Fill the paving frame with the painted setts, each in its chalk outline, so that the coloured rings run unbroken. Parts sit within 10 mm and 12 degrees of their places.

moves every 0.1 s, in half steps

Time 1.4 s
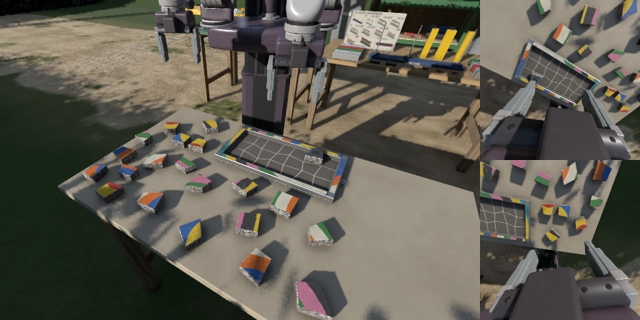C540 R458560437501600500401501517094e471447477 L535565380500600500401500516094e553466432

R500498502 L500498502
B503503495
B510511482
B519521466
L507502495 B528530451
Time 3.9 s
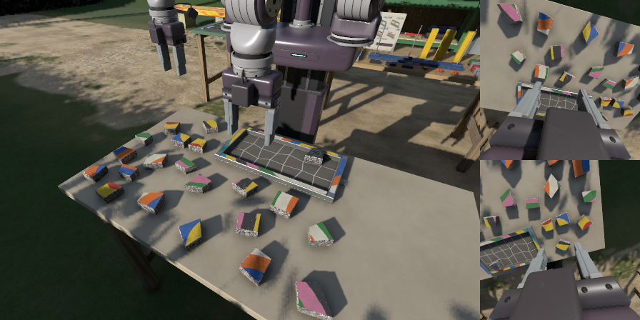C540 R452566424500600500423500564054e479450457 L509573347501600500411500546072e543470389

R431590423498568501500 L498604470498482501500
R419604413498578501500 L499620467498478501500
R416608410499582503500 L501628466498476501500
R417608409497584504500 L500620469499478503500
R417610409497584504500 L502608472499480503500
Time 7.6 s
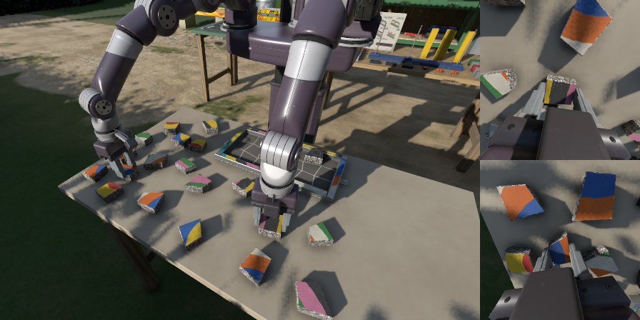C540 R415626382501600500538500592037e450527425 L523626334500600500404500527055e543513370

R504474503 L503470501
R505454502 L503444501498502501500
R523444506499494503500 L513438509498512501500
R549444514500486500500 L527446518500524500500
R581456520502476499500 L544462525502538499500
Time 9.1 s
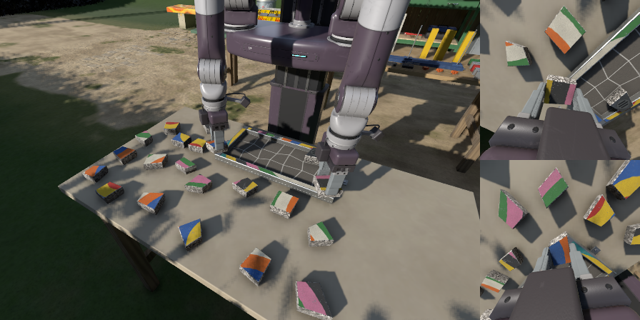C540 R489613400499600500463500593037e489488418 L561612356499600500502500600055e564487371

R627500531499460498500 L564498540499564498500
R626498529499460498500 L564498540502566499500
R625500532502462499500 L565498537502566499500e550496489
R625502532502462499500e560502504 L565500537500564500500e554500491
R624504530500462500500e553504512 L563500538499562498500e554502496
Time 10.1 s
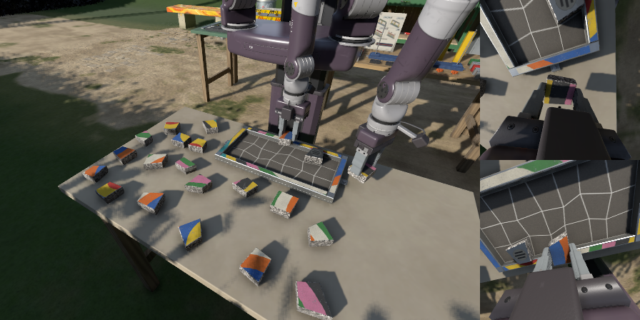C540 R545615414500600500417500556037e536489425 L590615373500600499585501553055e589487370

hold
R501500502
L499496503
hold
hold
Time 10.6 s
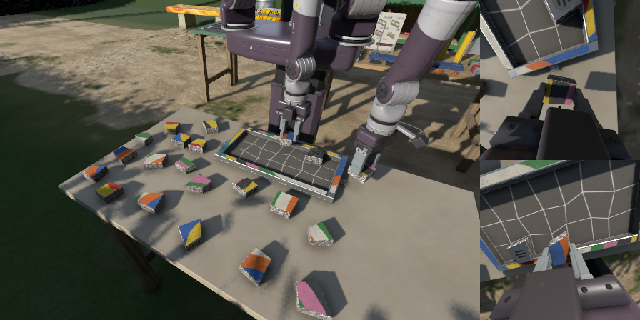C540 R545616414500600500417500556037e537490425 L590615373500600499586500552055e590488369

R499498503
R497498504
hold
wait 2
R497500504500498500500
R497504504
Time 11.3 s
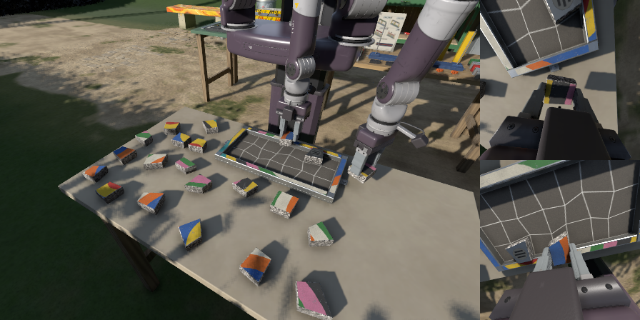C540 R545616414500600500417500556037e537490425 L590615373500600499586500552055e590488369

R497518504500498500500
R499532503
R499536503
R499530503
R499516503
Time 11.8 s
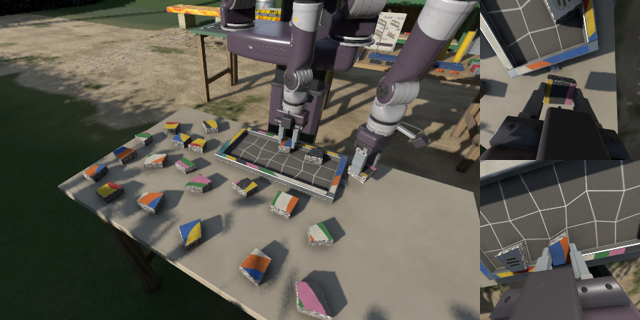C540 R545624414500600500416500555037e538497423 L590615373500600499586500552055e590488369

hold
hold
R499498503500500500533
hold
hold
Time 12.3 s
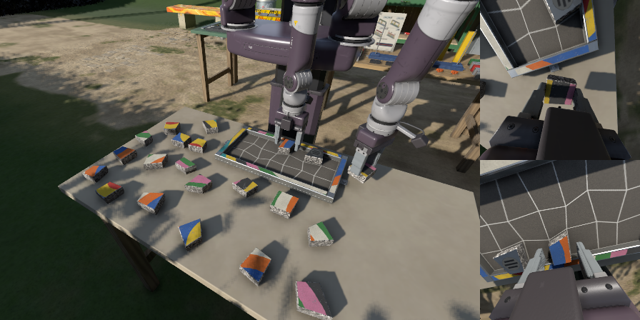C540 R544624414500600500416500555070e538498423 L590615373500600499586500552055e590488369

hold
R499496503
R499482503
R496468504 L497496504502502499500
R478466511500498500500 L487490513502506499500
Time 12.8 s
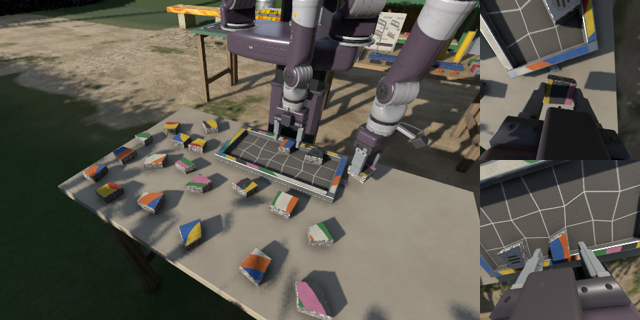C540 R544620414500600500416500555070e538495424 L590615373500600500586500551055e589488369

R456470515500494500500 L469484527500512500500
R427478523499490498500 L448484544498520501500
R404486532499486498500 L430488557500526500500
R391492536500484500500 L420492564501530502500
R384496537499484503500 L417496568501532502500
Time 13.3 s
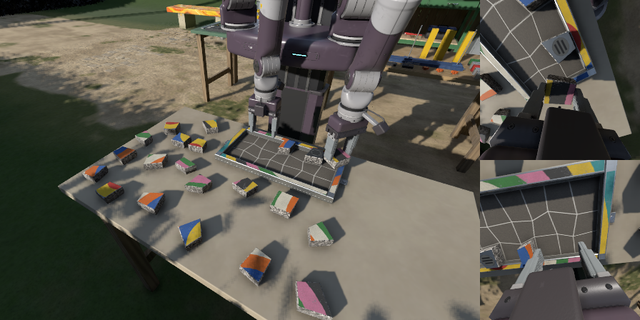C540 R520616421501600500411501545070e521489422 L573612386501600500595500531055e572486372

R383500538499484503500 L417498568501534502500
R384500540499484503500 L418498569501534502500
R384500540499484503500 L416498570501532502500
R384500540501484502500 L415498571501532502500
R381500539501482502500 L416498573501534502500
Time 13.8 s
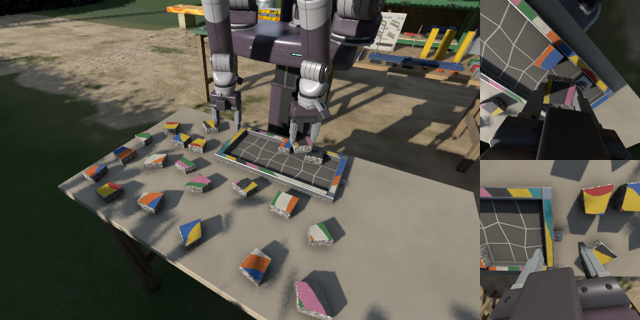C540 R488616431501600500405501530070e488489422 L550612404501600499600499500055e539488389

R383500538499482503500 L416496570501534502500
R383498538500484504500 L418496569501532502500
R383498538502484504500 L417498568503532501500
R384500537502484504500 L417500568503534501500
R384504535499484503500 L417502568501534502500
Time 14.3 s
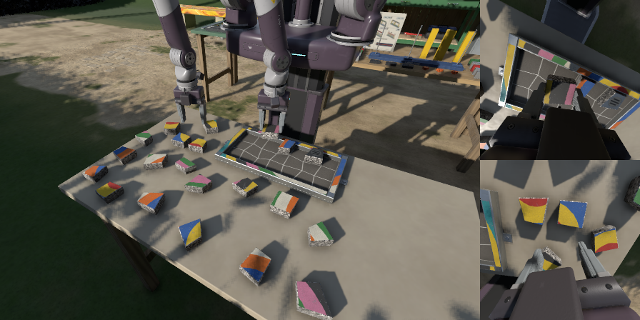C540 R456616441501600500401501515070e456489439 L528612422501600499595499469055e520486419

R391506532499486503500 L424504562501530502500
R402506528502486504500 L432504556503526501500
R427506520502490504500e470512539 L449506541503520501500
R450506511501494502500e478512524 L467506528501514502500
R473502504e487508513 L485504514501508502500
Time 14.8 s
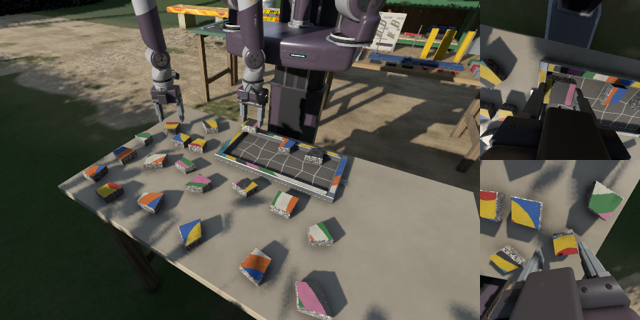C540 R435618447500600500400500506070e443492451 L513615434501600500587499451055e516487434

Re496502506
L500498500
hold
hold
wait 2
R502498499
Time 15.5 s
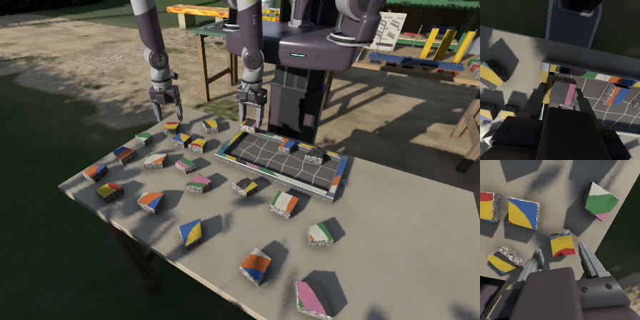C540 R435618447500600500400500506070e442492452 L513615434500600500587500451055e515488434

hold
hold
R499510498 L500496496
R496522496 L496500491
R496526496 L496518493
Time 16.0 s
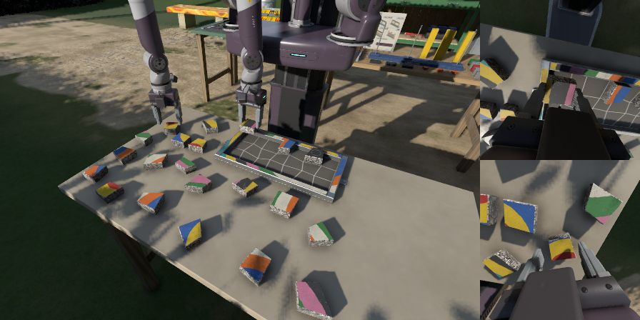C540 R434622446500600500400500506070e441494451 L512615432500600500587500451055e515488433

R499526498 L501536497
R503522501 L503542501
R504514503 L503536501
R503506501 L503518501
Re514506506
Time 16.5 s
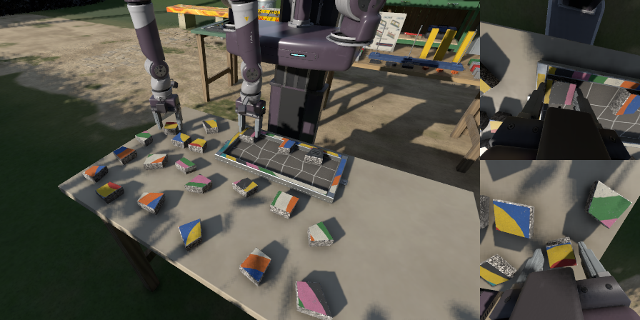C540 R434627446500600500400500506070e440500450 L512624432500600500587500451055e512497433

L503498501
Re510502506
hold
hold
R503498501500498500470 L503498501500500500515
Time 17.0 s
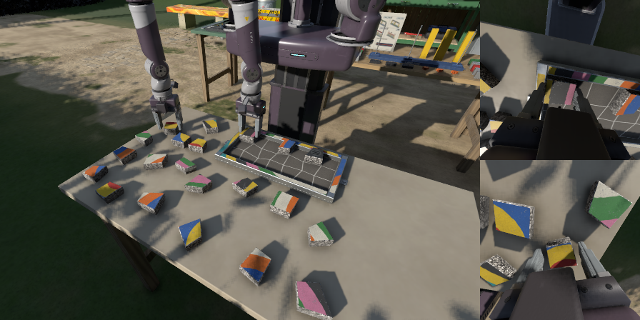C540 R434627446500600500400500506070e441500451 L512624432500600500587500451056e512497433

hold
hold
hold
R503494501 L503496501
R503476501 L503484501
R504454500500502500500 L503468496500498500500
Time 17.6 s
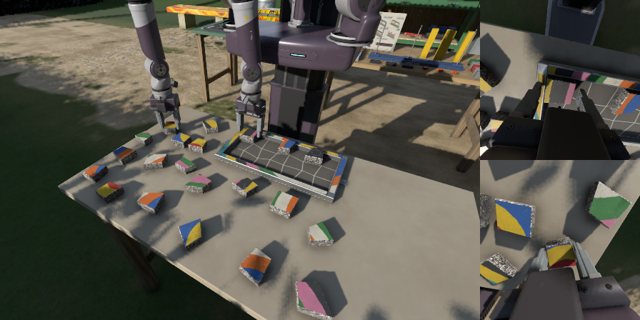C540 R434625446500600500400500505053e441498451 L512623432500600500587500451070e513496433

R519446497500512500500 L507460479500496500500
R535446494500524500500 L511460454498492501500
R556458490500536500500 L516470423498484501500
R572474487502546499500 L519480399500478500500
R581488484502554499500 L521490385500476500500
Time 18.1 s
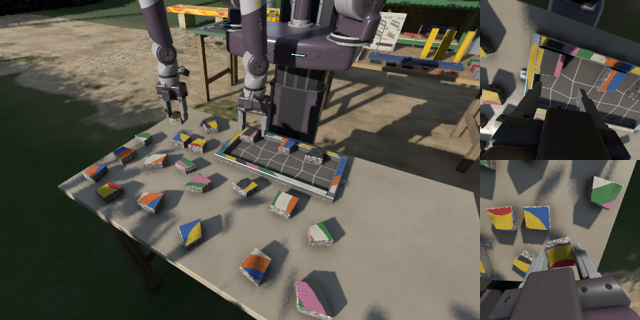C540 R445613444500600500405500531053e449486447 L515614417500600500592500461070e519487418

R588494483500556500500 L522498378500476500500
R588496483498558501500e549500454 L523500375500474500500e522504440
R588498483499558498500 L524498377498474501500
R589500485499558498500 L522498373498474501500
R589498485499558498500 L521498371500474500500
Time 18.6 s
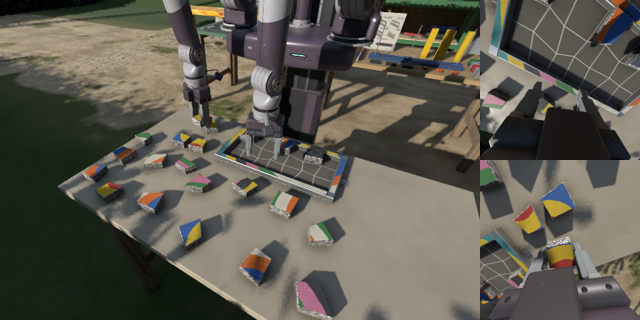C540 R468613439499600501435499576053e464486434 L520614383500600500599500484070e531488392

R590498483499558498500 L524498372500474500500
R590498483499558498500 L524498372498474501500
R589498485499556498500 L522498373497474499500
R587498486499556498500 L521498376497474499500
R586500484499558498500 L521500376497474499500
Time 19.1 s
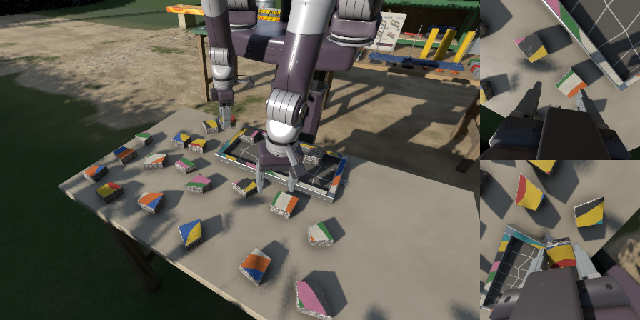C540 R492613435499600501483499599053e490487423 L527614349500600501600500508070e543494376

R586504484499558498500 L521502376497476499500
R581506487499554498500 L519504386498476501500
R572506487499548498500 L517506398498478501500
R556508490499536498500 L513508422497484499500
R538508495499524498500 L507508447497488499500
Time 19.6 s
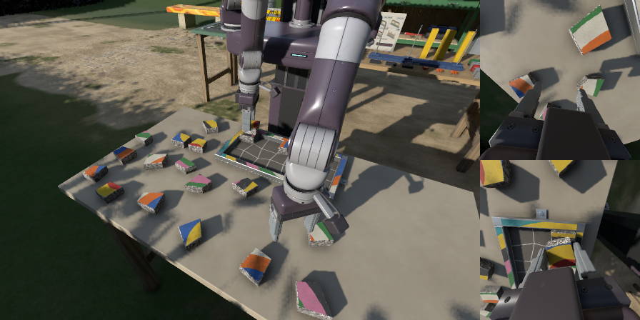C540 R512615431499600501529500596053e513488422 L532616320500600501596500528070e551509365

R517504498499514498500 L501504475
L499500494
hold
hold
R501498502
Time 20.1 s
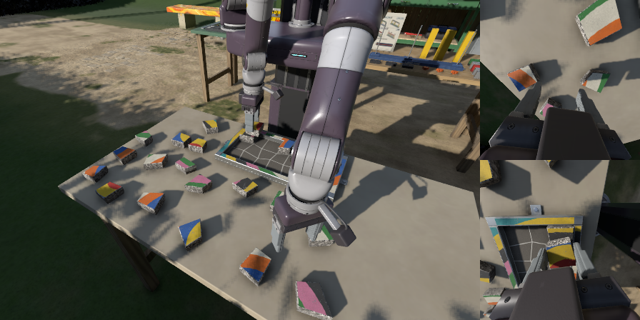C540 R514615430500600500535500594053e515489422 L532616316500600500595500531070e552512365

hold
L499498503
R499500503 L497498504
hold
hold
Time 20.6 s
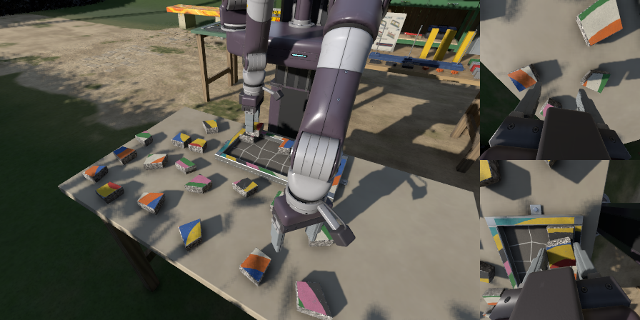C540 R514616430500600500535500594053e515489422 L532616316500600500595500531070e552513365

hold
B500503498
B499512491
B498525481
B497538472
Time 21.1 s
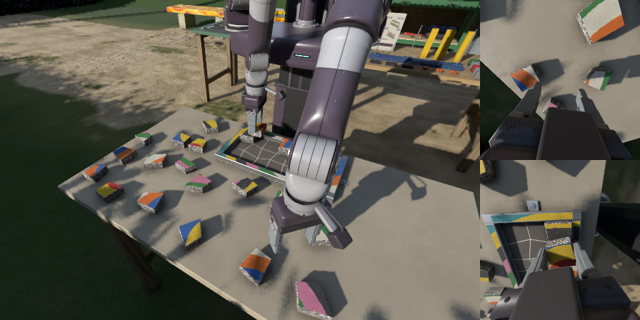C540 R518616429500600500538500592053e519489421 L532616315500600500596500527070e553512362

B496549465
B496557459
B496561456
B496561455
B496559456
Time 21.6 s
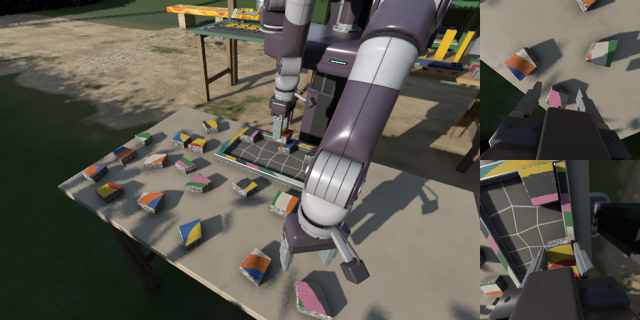C540 R540616419500600500552500585053e538489412 L536617304500600500599500511070e563513349

B497555459
B497547466
B497537474
B498525482
B499511491
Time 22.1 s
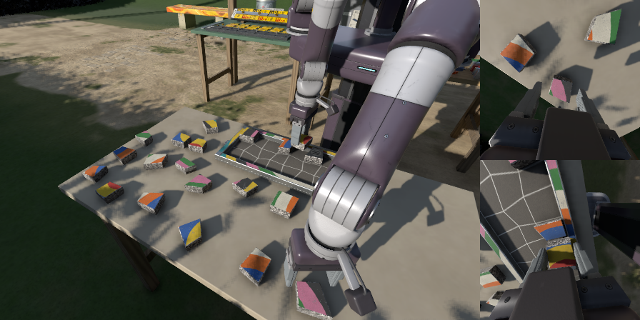C540 R553616410499600501561500579053e551489403 L536617296500600500600500501070e569513337

hold
hold
hold
hold
hold
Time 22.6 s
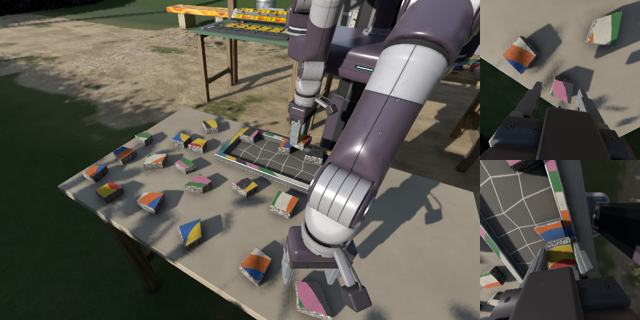C540 R552616411500600500561500579053e551489403 L536616297500600500600500501070e569513337

hold
hold
hold
R502498496500498500500 L507502496
R505500487500496500500 L514508486
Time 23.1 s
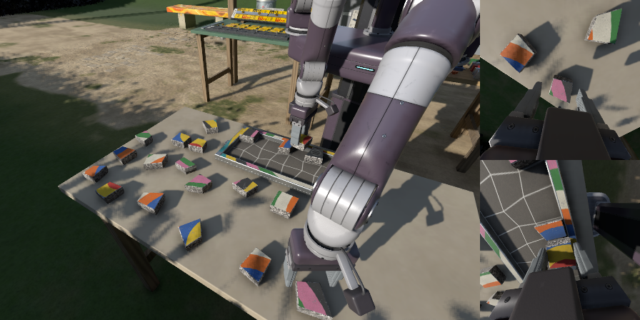C540 R552616410500600501560500580053e552489402 L537617296500600500600500501070e569513337

R504516490 L512526489500498500500
R503532497 L504542499
R500538503 L500542503
R500532503 L499528501
R500518503 L500514503
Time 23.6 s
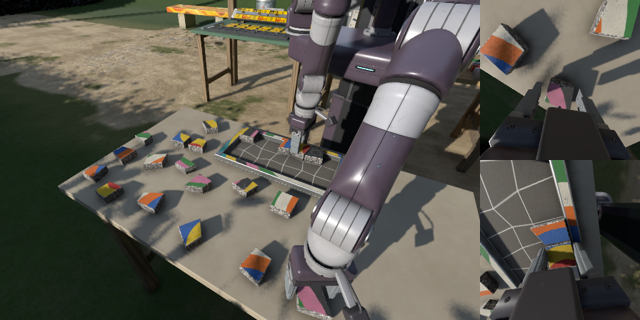C540 R553624409500600501560500580053e552497400 L538627295500600500600500502070e570523336

hold
hold
hold
R500498503
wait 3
R500498503
hold
hold
R500498503500500500522 L500498503500500500469
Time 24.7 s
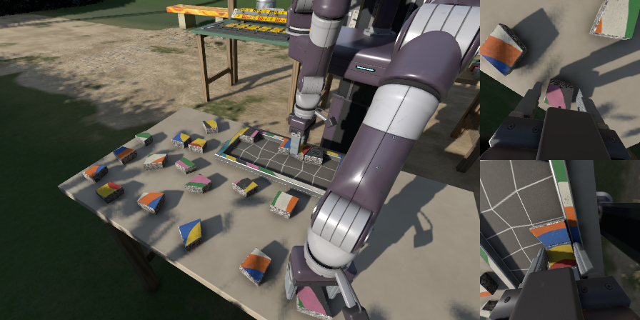C540 R553625409500600501560500580053e552498399 L538627295500600500600500502070e570523336

hold
hold
hold
R500496503 L501494501
R500482503 L501474501
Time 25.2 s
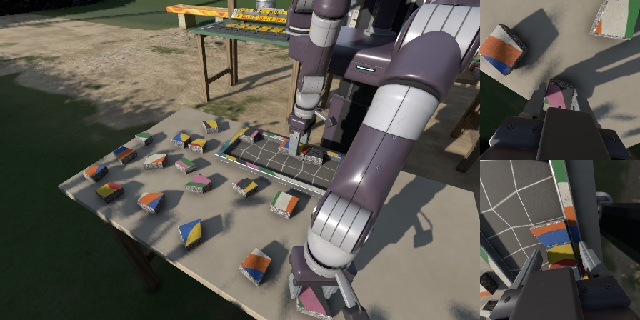C540 R553624409500600501560500580075e552498399 L538627295500600500600500502053e570523336

R498468504 L500454506500498500500
R484466515497494500500 L502444526500488500500
R467470529499484499500 L504442551499474499500
R442478544500476500500 L505454581499454499500
R424486556500468500500 L507470606500440500500
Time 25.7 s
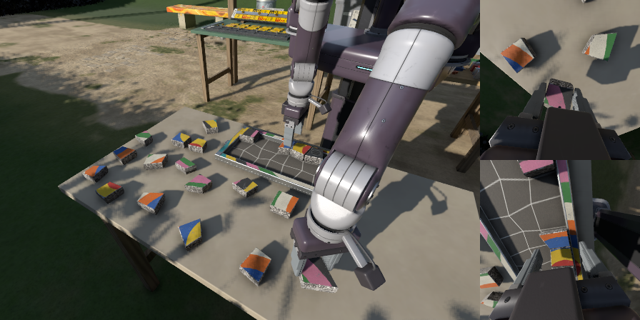C540 R545617414500600500551500586075e542491404 L538614304500600499598500522053e568504340

R412492564499464501500 L510486620503432500500
R408496569500462503500 L510494626503428500500
R406500570500460503500 L511498628501426499500
R408500571501460501500 L513498629501424499500
R406500570503460503500 L513498629503424500500
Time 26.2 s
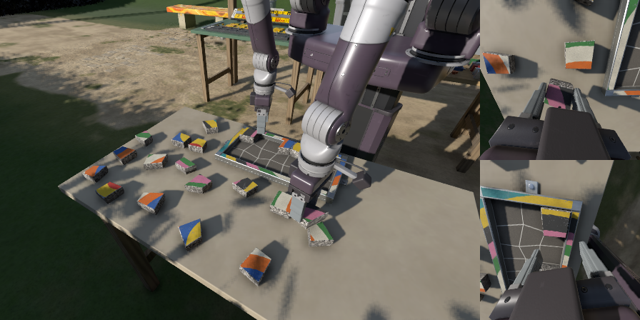C540 R520616432501600499517501599075e510490425 L540613337500600499563501578053e563491355

R408500569501460504500 L511498628503426500500
R406500567501460504500 L513500626501426499500
R408500569503460503500 L514500628501426499500
R406498567501460501500 L513500629503426500500
R406498567501460501500 L513500629501426501500
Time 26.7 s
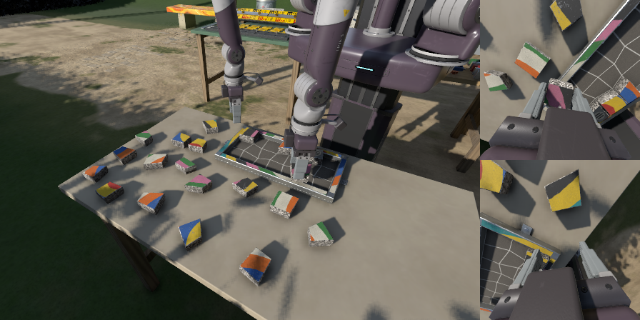C540 R495616450501600499479501598075e494489452 L543613372500600499498501600053e556487377

R406500567504460502500 L513500626501426501500
R408502566503460503500e483514560 L513502623501426499500
R409502562501464501500 L509504616501430499500
R417502555500468500500 L507504606501438499500
R438506542501476501500 L505506581503454500500
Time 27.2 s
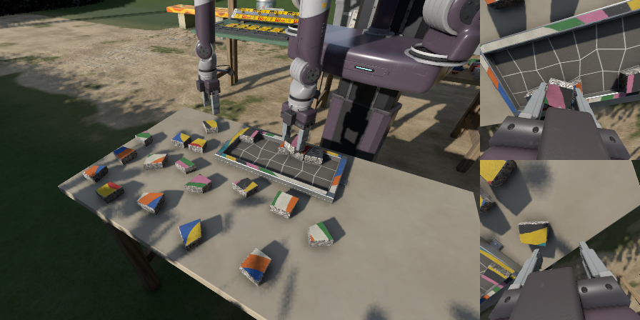C540 R471617467501600499447501585075e487492468 L546614403500600499437501578053e553487404

R461508529501482501500 L503506555503468500500
R481504512 L502502528503482500500
L503500509
hold
hold
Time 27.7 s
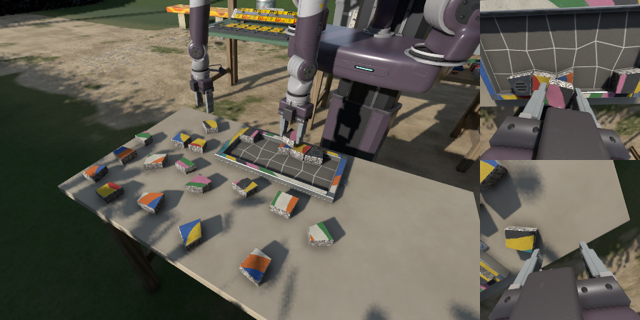C540 R465619471500600500440500580075e486494471 L546615411500600500426500567053e555489410

hold
hold
L506500500
R504496499
L504498499
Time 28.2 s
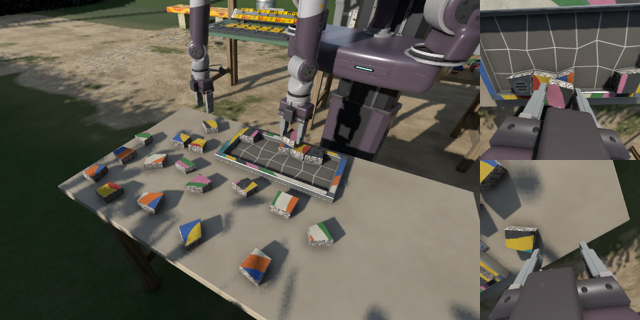C540 R465618471500600500440500580075e486494471 L546616411500600500426500567053e555489410

hold
hold
hold
B502497503
B508489512
